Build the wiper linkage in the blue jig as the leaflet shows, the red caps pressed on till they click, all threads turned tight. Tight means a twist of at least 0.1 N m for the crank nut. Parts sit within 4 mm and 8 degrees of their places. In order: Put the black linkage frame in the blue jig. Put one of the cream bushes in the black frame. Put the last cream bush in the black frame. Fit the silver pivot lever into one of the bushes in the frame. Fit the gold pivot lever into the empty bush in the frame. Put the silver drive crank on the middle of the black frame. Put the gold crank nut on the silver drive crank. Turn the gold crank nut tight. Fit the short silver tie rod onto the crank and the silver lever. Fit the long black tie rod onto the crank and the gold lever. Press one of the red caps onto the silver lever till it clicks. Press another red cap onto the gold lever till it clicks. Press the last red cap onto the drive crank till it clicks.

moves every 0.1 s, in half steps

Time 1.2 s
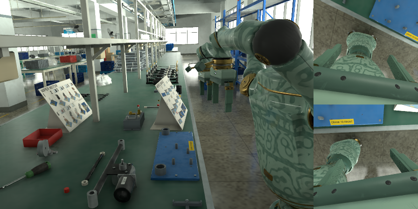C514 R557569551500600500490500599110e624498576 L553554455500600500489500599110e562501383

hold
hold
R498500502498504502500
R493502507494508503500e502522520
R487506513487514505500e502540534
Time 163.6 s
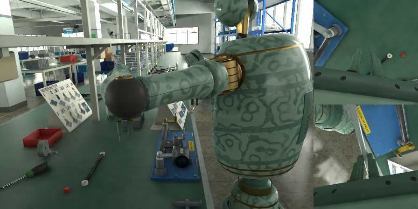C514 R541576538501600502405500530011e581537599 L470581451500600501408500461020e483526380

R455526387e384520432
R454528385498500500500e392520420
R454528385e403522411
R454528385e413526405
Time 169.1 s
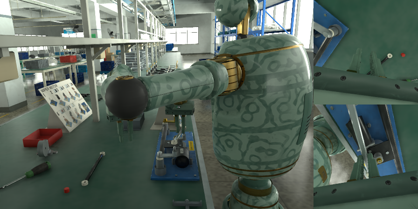C514 R521591491503600506405501530011e542547556 L470581451500600501408500461020e483527380

R500516500
R500516500
R502516500
R500516500
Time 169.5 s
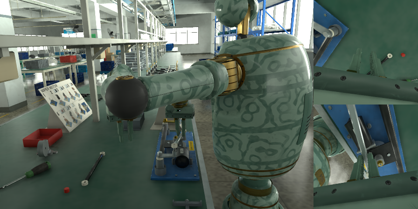C514 R521595491503600505405501530011e543550556 L470581451500600501408500461020e483527380

R500518500e507518495
R500516500e505514492
R500514500e503510494
Re502510496
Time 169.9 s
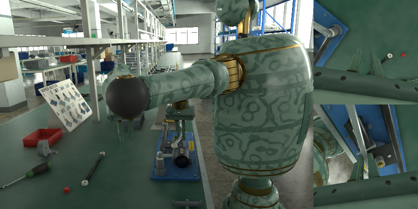C514 R521596491502600506404501530011e544552556 L470581451500600501408500461020e483526380

R500514500
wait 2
R500498500
R500484500
R500468500
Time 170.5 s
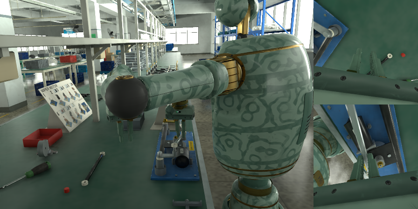C514 R521595491503600506405501530011e543550556 L469581451500600501408500461020e483526380

R502460498
R502460498
R500464500e492474499
R500478500
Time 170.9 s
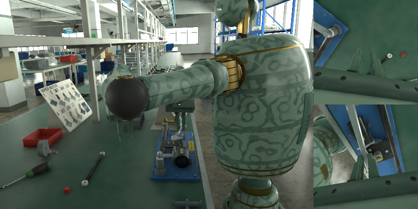C514 R521587491503600506405501530011e541543556 L470581451500600501408500461020e483526379

hold
hold
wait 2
R500500500506502499500
R500502502510502497500
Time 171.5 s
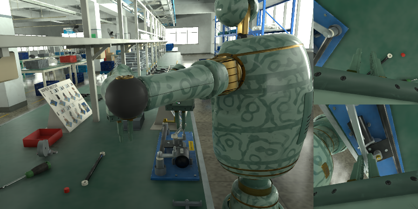C514 R521587491503600508405501530011e540542556 L470581451500600501408500461020e483526380

R500504502512502497500
R502506502513500495500
R502504502513500495500
R502504502513502495500
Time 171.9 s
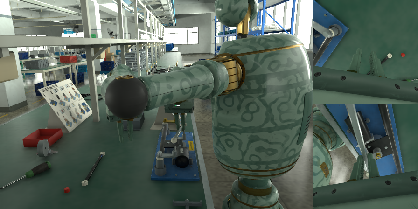C514 R521588491506598517405501531011e538538552 L470581451500600501408500461020e483526380

R502504502512502497500
R500504502512500497500
hold
R500500500502500498500
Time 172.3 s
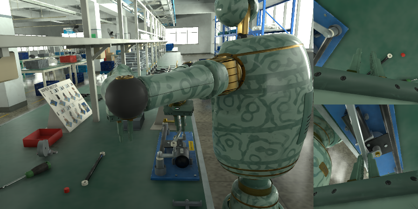C514 R521589492509596525405500532011e537534548 L470581451500600501408500461020e483526380

hold
hold
R502500500
R504500502500498500500
R504504502
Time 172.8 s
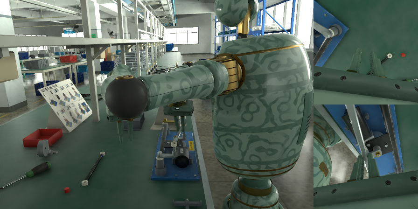C514 R521589492509596525405501531011e537535549 L470581451500600501408500461020e483526380

R502508500
R500510500
R500508500
R500504498
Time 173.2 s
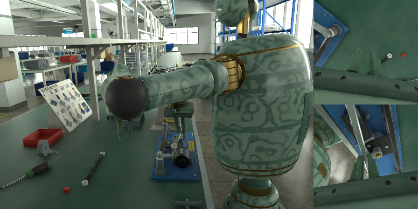C514 R521591492509596525405501531011e537536548 L470581451500600501408500461020e483526380

R500502496
R501500494
hold
R500498498
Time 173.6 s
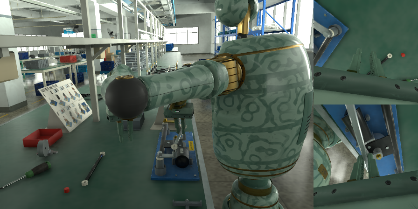C514 R521592491509596525405501531011e537536548 L470581451500600501408500461020e483526380

hold
hold
R500500498498498502500
R498502498
R500504498496498502500e504518504
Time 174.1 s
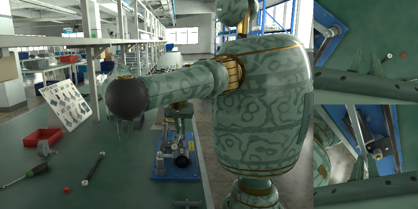C514 R521592491508597524405500530011e537537548 L470581451500600501408500461020e483526380

R500506500494500503500e507524509
R500508500492500503500
R502510500492500503500
R500512500492500503500
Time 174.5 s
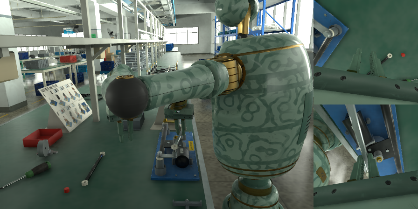C514 R521593491506598519404500530011e539542550 L470581451500600501408500461020e483526380

R500512500492500503500
R500512500494500503500
R500512500496500502500
R500512500
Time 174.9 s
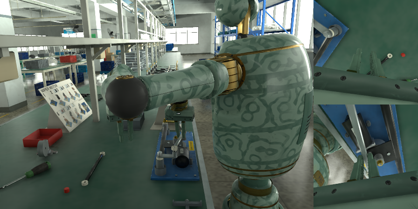C514 R521596491504599514405500530011e541547552 L470581451500600501408500461020e483526380

R500512500
hold
R500502500
hold
hold
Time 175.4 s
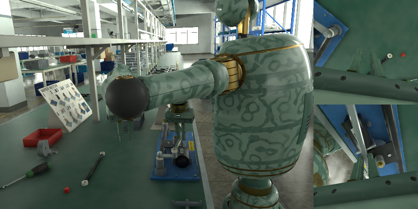C514 R521598491505599515405500530011e541548552 L470581451500600501408500461020e483526380

R500500500498498500516
hold
hold
hold
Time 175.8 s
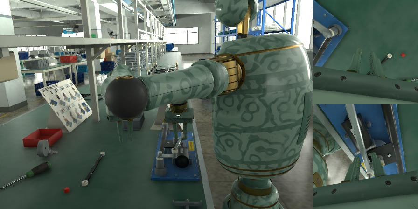C514 R521598491505599514404501529027e541548552 L470581451500600501408500461020e483526380

R500484500 L492506503500482500512
R498458504 L475518507500450500500
R484444522e494460517 L461526512500428500500
R465452551 L456528514498420500500
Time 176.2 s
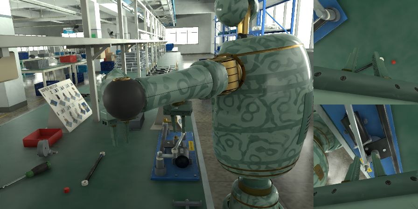C514 R518590494505599514404500529027e540542554 L464585453500600501429501429032e481528382

R448464573 L458528514498420502500
R439470584500500502500 L458528514500420502500
R437472588e518496540 L459530512500420502500
R437472588e517498532 L457530512500420502500
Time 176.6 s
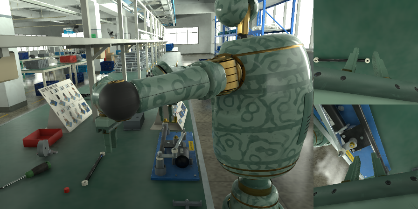C514 R505583512505599514404501529027e543539563 L454591456500600500481500402032e478530387

R453480567 L456528514500420502500
R476490534 L458528514500420502500
L461528512500420502500
L459528512500420500500
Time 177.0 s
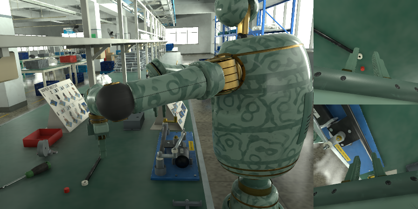C514 R500582518505599514404500529027e545538566 L445597459500600499540500408032e474532393

L457528512500420500500
L458528514500420502500e487502529
L458528514500420502500
L458526514500420502500
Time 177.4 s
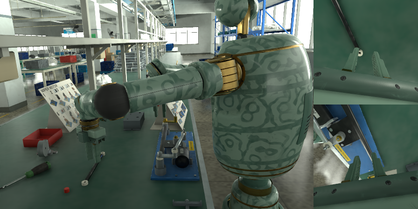C514 R500582518504599514404500529027e544538566 L436604462501600500584499446032e471533400

L458528514500420502500
L458528514500420502500
L467522511500438502500
L485510505500470502500
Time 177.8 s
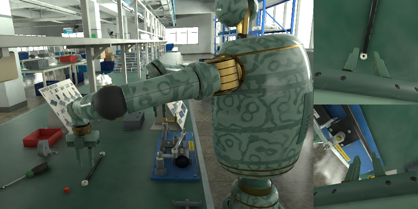C514 R500582518504599514404500529027e544538566 L428609464500600500600500493032e469536407

L498500500
hold
L502498500502500500500
hold
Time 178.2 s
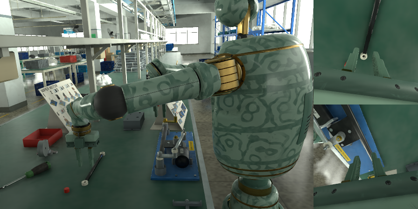C514 R500582518505599514404500529027e544538566 L428609464500600500600500494032e469536407

L500498498500500500500
R502498500 L503516506
L506550523
L505568527
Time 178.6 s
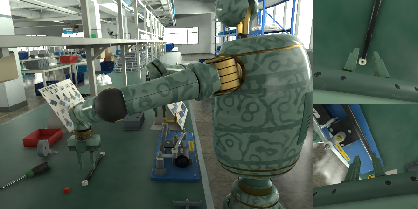C514 R501582518504599514404500529027e544538566 L429616467500600500600500494032e469538410

L504560517
L502536504
L502514500
hold
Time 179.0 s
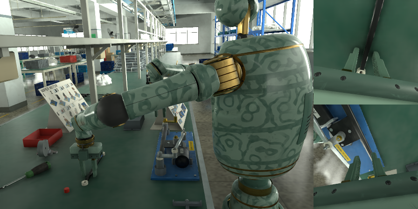C514 R501581518504599514404500529027e544538566 L429623468500600500600500494033e469543414

hold
L500500498500500500467
hold
hold
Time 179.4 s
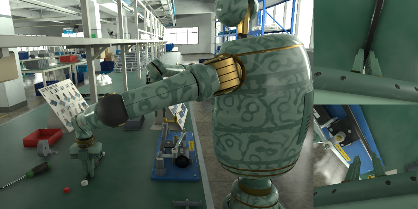C514 R501582518505599514404500529027e544538566 L429623468500600500600500494011e469543413

L502500500
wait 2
R493498546 L515470508
R484498593e531496551 L536442518500498500500e496464483
R482498617 L567438535
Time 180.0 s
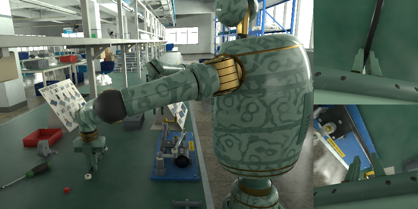C514 R498582531505599514404500529027e547538571 L434615471499600500600501495011e468539411

R482498617498500502500 L594450548500496500500
R480500613 L605456555500496498500
R480500615 L609458557500496498500
R480498615 L611460558500496498500
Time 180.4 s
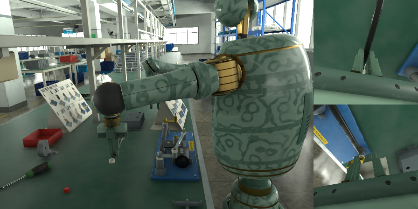C514 R494582556505599513404501529027e555540580 L456607482499600500600501498011e467534412

R483498609 L611458558502496498500
R489498567 L609458557502496498500
R496500524 L609458557500496500500
Re500508496 L609458556500496500500
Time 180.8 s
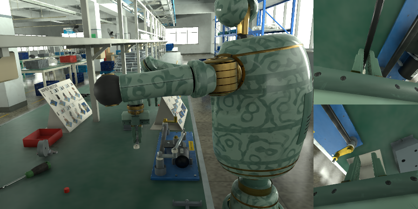C514 R492582567505599513404501529027e557541582 L478598494499600500600501501011e465530423

L609460556502496498500
R502498498 L609460557502496498500
L609462557500496498500
L609464556500496500500
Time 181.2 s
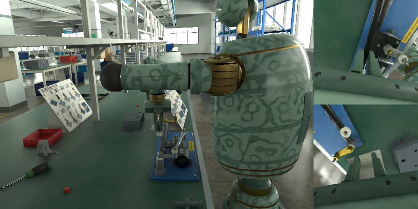C514 R492582567505599514404501529027e557542582 L501590506500600500600500505011e466524442

L611470556502496500500
L611480558502496498500
L605488555502496498500
L567494535
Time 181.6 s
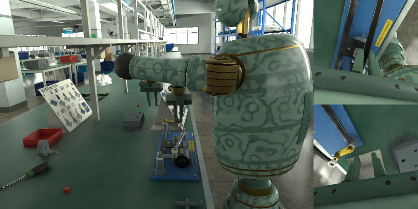C514 R492582567505599514404501529027e557542582 L523587518499600500600501507011e474518464

L525498513
hold
hold
hold
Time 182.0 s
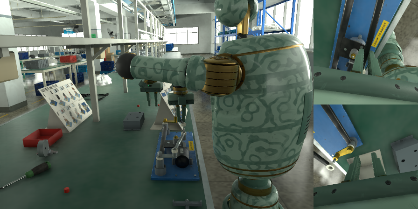C514 R492582567505599514404501529027e557542582 L524587518500600501600500508011e475518467

L502498500
L502500500
L504506500
L504510500
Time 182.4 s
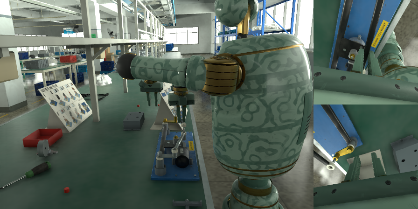C514 R492582567505599514404501529027e557542582 L525588519500600501600500508011e475518467

L504510500
L502510500502500498500
L500512498
L500512498
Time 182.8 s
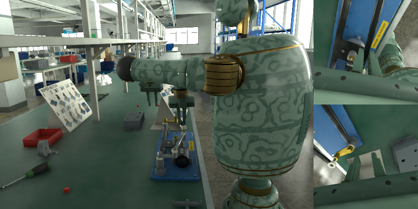C514 R492582567505599514404501529027e557542582 L525591519501600501600499508011e475521467

L500512500
L502512500
L502512500
L502510500
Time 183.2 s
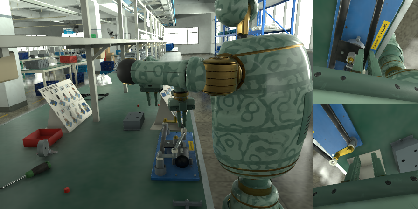C514 R492582567505599514404501529027e557542582 L525594519501600501600499507011e475523467

L502510500
L502506500
hold
hold
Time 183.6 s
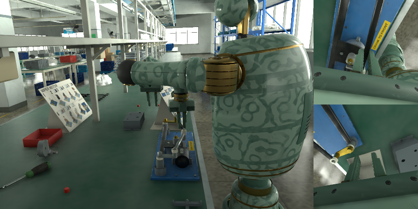C514 R492582567505599514404501529027e557542582 L525595519501600501600499507011e475524468

L502500500500500500516
hold
L500500500
hold
